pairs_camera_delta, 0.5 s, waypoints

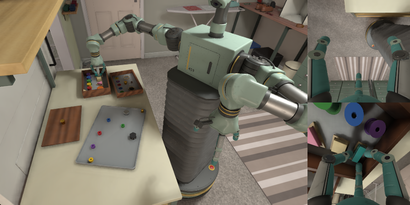R -401 -215 1328, -5 69 72, -24 -71 67, 33, tips 0 -24 147, 22 12 146, -21 13 147. L 219 139 644, -3 75 66, -69 -49 53, 142, tips 0 82 147, 71 -41 147, -71 -41 147. Base. Camera 764, 3 -75 -66

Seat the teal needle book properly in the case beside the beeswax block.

R: position x=+1 y=-10 z=-8 rotation rx=+0.0 ry=+0.1 rz=+0.0 grip=+2 thumb thumb_x=+0 thumb_y=+1 thumb_z=+1 index index_x=+2 index_y=+4 index_z=+1 middle middle_x=+0 middle_y=+0 middle_z=+0 | L: position x=+0 y=+0 z=+0 | base forward=+0 left=+0 turn_left=+0.0
